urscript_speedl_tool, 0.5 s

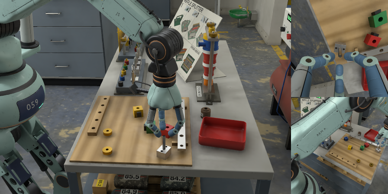R 37 534 778, -1 100 0, 80 0 60, 24, tips 0 -20 147, 18 10 146, -18 10 146. Base. Camera 634, -1 48 88, 100 3 0

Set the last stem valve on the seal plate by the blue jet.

speedl(in_tool([0.002, 0.001, 0.048, 0.00, 0.00, 0.03]), a=5)
rq_move(211)
set_thumb([0.000, 0.000, 0.000])
set_index([0.000, 0.000, 0.000])
set_middle([0.000, 0.000, 0.000])
set_base([0.000, 0.000, 0.000])
